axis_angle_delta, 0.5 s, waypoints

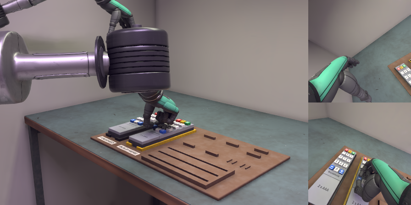R 619 -111 41, 1 30 -95, 100 -4 0, 3, tips 18 33 107, 18 57 109, 6 45 65, -10 41 58, -22 42 52. L 701 126 280, 0 0 -100, -100 0 0, 96, tips 15 12 123, 21 -106 124, 4 -106 125, -13 -107 122, -28 -104 102. Base. Camera -55 -800 378, 67 69 -26, 71 -70 -1

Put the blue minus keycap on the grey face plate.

right position: 0.0 0.0 -0.4; rotation: -0.31 0.90 -0.30 0.1; gripper: 0.3; thumb: 0.0 -0.1 0.0; index: 0.0 0.1 0.0; middle: 0.0 0.0 0.0; ring: 0.0 -0.1 0.0; little: 0.1 -0.1 0.0
left position: 0.0 0.0 0.0
base: 0.0 0.0 0.0
